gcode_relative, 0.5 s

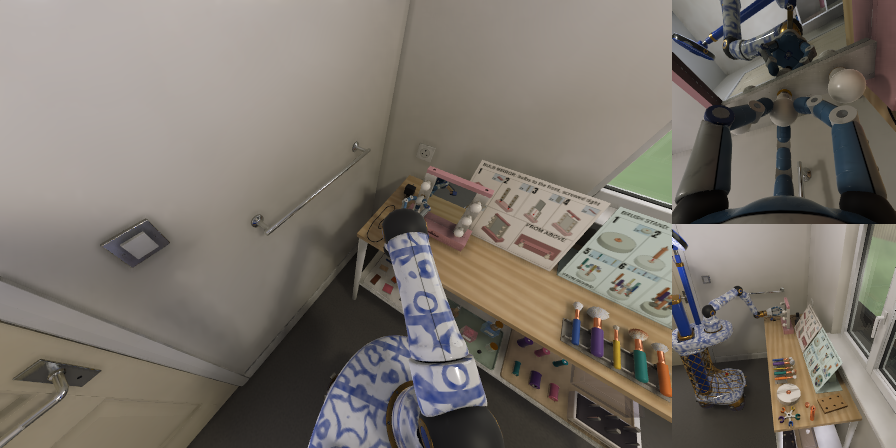R 752 114 158, 98 -17 9, 19 80 -57, 27, tips 0 -23 146, 19 10 146, -18 10 145. Base. Head 22 50. Camera 12 180 806, 60 24 -77, 38 -93 0

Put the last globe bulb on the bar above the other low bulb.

G91 G1 X0.0 Y0.8 Z-1.9 A24.3 B-6.2 C-1.8 S12.7
